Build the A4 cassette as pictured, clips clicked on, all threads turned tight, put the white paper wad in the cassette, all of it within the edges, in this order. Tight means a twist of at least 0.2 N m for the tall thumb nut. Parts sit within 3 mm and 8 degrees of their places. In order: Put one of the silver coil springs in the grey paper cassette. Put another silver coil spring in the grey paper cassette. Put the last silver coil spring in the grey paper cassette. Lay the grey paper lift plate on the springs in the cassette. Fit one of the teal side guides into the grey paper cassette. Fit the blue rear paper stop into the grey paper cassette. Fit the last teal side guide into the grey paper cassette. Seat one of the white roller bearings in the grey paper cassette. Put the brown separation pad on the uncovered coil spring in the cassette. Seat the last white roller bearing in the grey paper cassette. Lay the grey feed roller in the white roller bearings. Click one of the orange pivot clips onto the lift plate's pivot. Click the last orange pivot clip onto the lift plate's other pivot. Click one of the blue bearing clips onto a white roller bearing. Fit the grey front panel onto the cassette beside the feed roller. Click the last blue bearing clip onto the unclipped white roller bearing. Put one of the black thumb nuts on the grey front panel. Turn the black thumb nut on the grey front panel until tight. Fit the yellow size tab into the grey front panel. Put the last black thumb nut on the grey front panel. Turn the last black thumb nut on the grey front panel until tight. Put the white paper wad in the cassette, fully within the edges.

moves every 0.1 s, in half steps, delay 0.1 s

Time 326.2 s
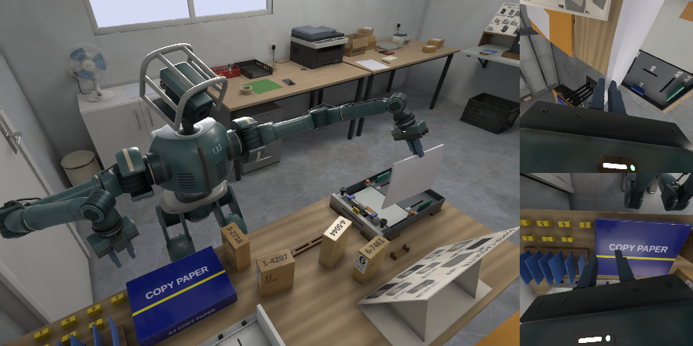C538 R399675374500600500569500572031e329644385 L643654471548582467457554573008e557639524

hold
hold
hold
hold
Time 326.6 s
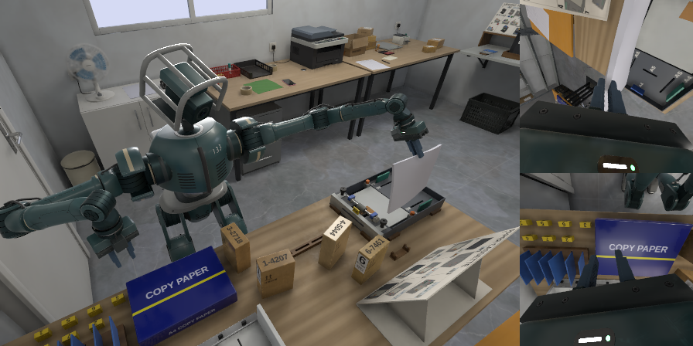C538 R399675374500600500569500572031e329643385 L642654471548582467457554572008e557640524

hold
hold
L497496499
hold
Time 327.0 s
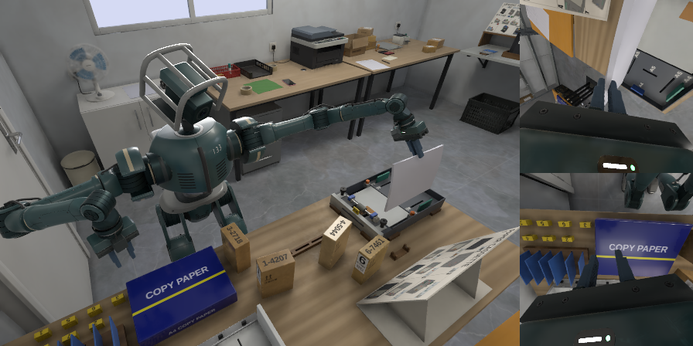C538 R399675374500600500569500572031e329643385 L642654471548582467457554573008e557640524

L497496499
hold
hold
hold
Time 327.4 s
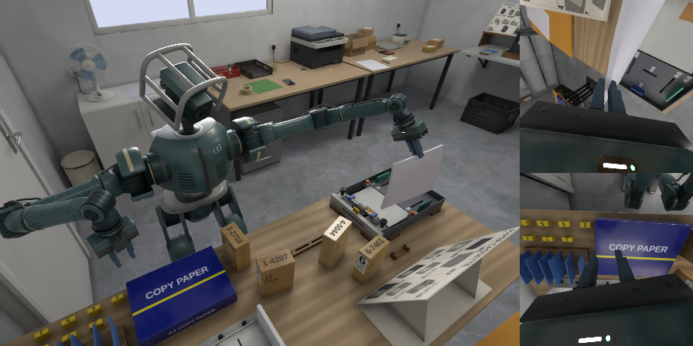C538 R399675374500600500569500572031e329643385 L642654471548582467457554573008e557640524

hold
hold
hold
hold
